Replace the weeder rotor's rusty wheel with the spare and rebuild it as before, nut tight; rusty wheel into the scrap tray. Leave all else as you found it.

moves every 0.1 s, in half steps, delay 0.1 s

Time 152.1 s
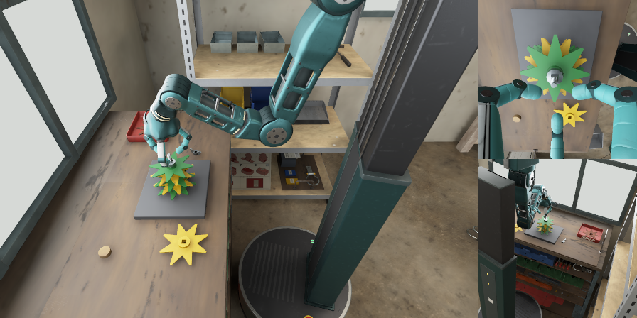C542 R448633399499600500588501452050t500466639i528516639m472516639e523604398

R531498394
R531500394
R531502396
R528512397498502498500
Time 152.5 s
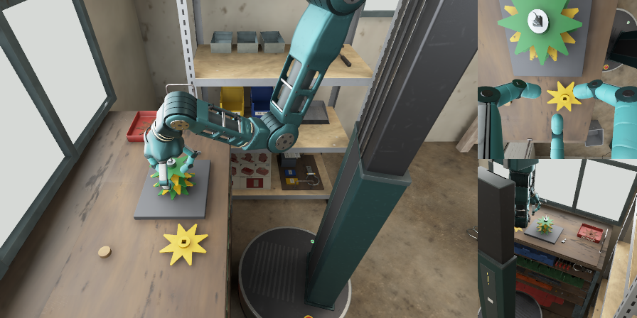C542 R455632377500600500588501452052t500466640i529517639m471517640e525604392

R528524399
R526548411
R521570427
R515590452
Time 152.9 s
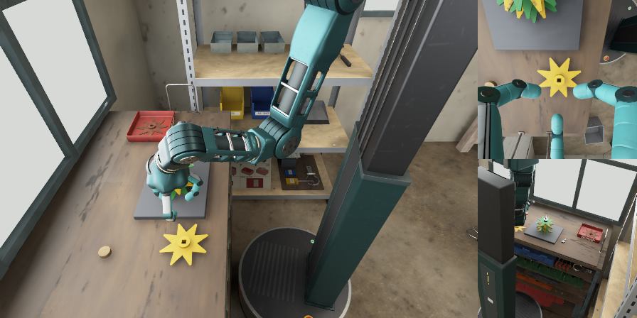C542 R460639357500600500587500451052t500466640i529517639m471517640e525603385

R509598473
R504598491
R500588498
R500564500
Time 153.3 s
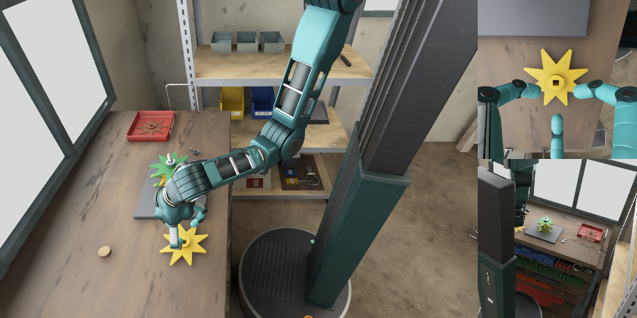C542 R462659351501600500587499451052t500466640i530517639m470517640e528603385

R500540500500502502500
R500518500
hold
hold
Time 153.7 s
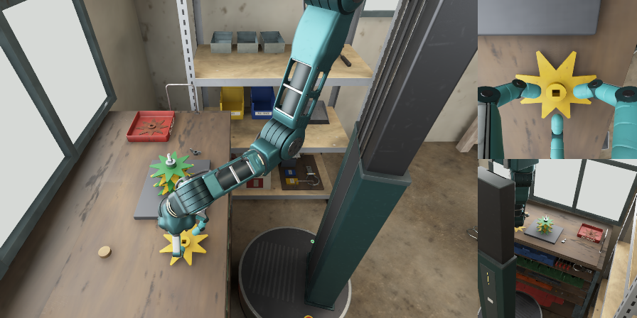C542 R462667351500600500587500450052t500466640i530517639m471517640e528603385

hold
R500516500500498500500t500503497i498499497m502499497
R498532500t500506497i496498497m504498497
R498534500t500505497
R498524500i497498499m503498499
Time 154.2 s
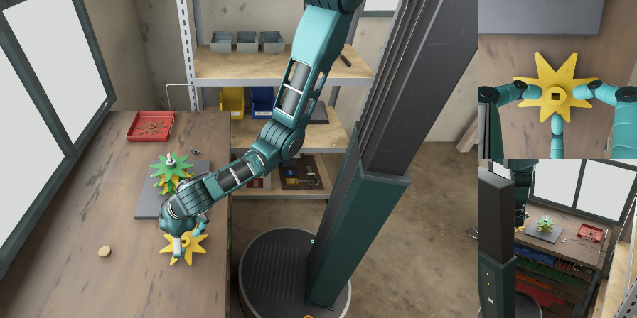C542 R462670351500600500587500451047t500468638i528516637m472516637e527603384

R500512502i495497500m505497500
R500504502
Rt500501500i496498500m504498500
R500502500t500505500i496497500m504497500
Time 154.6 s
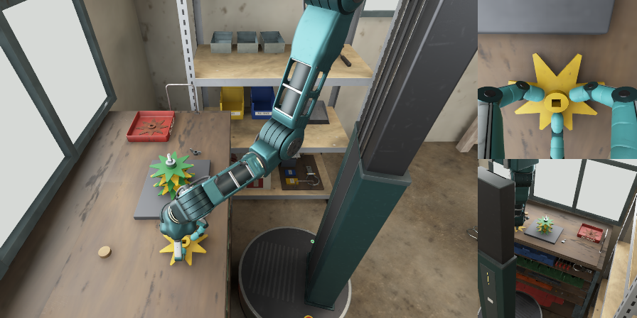C542 R462673351500600500587500451038t500471636i523513636m477513636e527603384

Ri496498500m504498500
Rt500504500i496498500m504498500
Rt500501499i497498498m503498498
Rt500507496i489494493m511494493
Rt500512492i483490487m517490487
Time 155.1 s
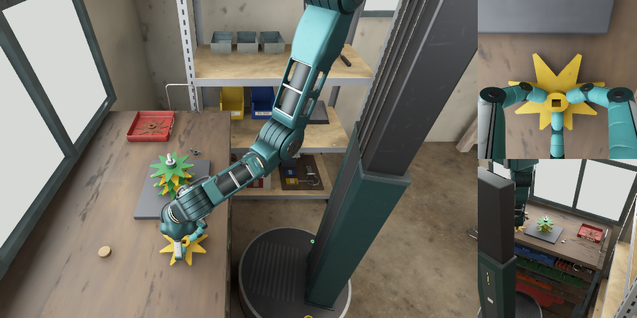C542 R462673351500600500587500451031t500475637i520511637m480511637e527603384

Rt500514491i481489485m519489485
Rt500513492i482489486m518489486
R500494500
R500480500
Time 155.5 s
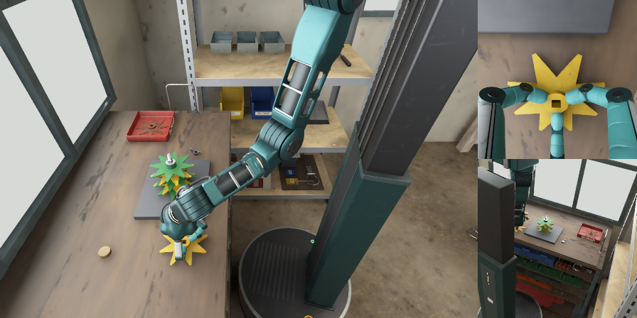C542 R462673351500600500587500451028t500476635i519511635m481511635e527603384

R498458500
R500430500
R500404500
R500390502
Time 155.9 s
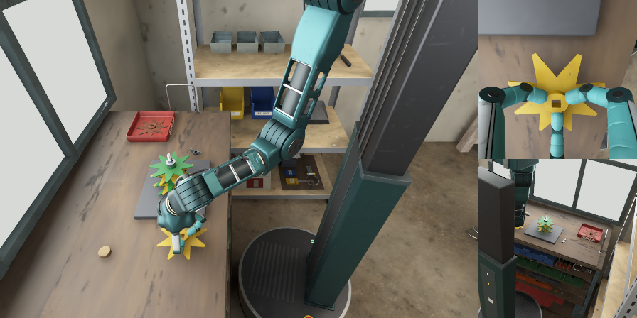C542 R461663351500600500587500451028t500476635i519511635m481511636e528603385

R497386508
R491390525
R485400548
R476426575
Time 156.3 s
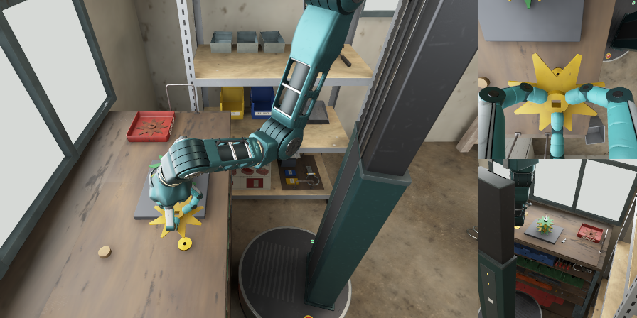C542 R461640355500600500587500451028t500476635i519511635m481511635e526603384

R471454596
R468480608
R468492612500498500500
R468500612
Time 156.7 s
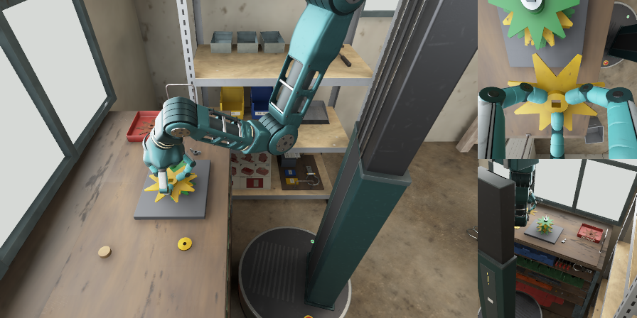C542 R455632375500600500587499451028t500476635i519511635m481511636e524603389

R468500610
R470500602
R473500593
R482502568
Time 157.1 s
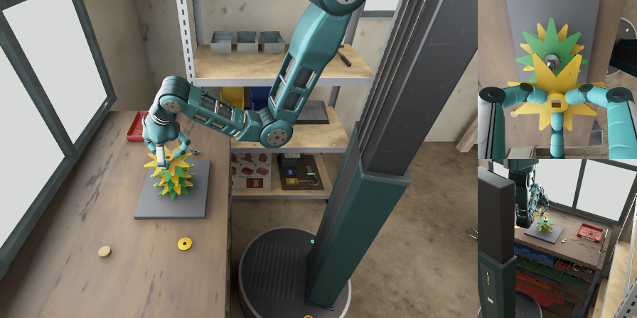C542 R448632397501600499588499452028t500476635i519511635m481511635e523603396

R488500543
R495500519
hold
R500498498
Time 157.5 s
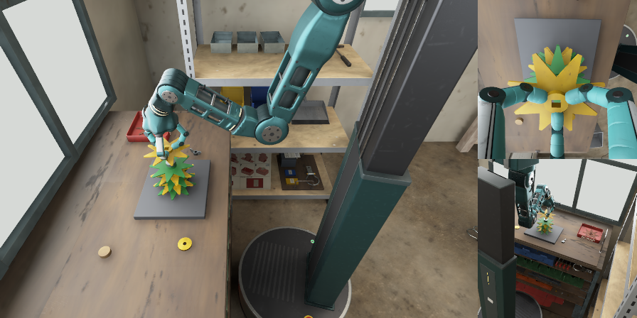C542 R446632405500600499588499452028t500476635i519511635m481511635e521603399

hold
hold
hold
R502506500500498500500
R504514499
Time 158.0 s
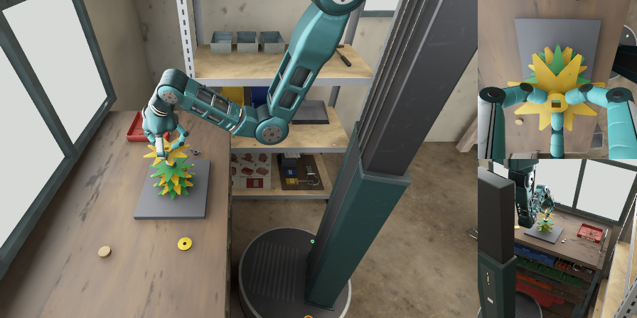C542 R446632405500600500588500452028t500476635i519511635m481511635e521603399

R504522499
R502524498
R502526500
R500526500
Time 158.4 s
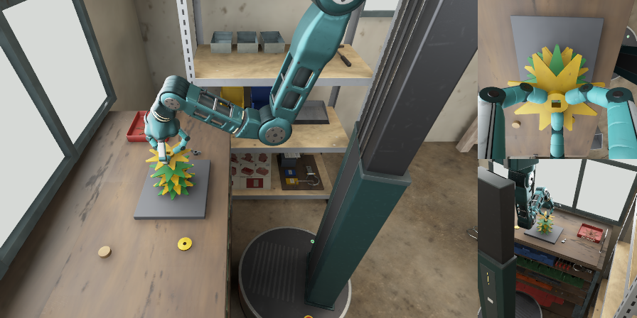C542 R447637405500600500588500453028t500476635i519511635m481511635e523604399

R500524500
R500522500
R500516500
R500510500
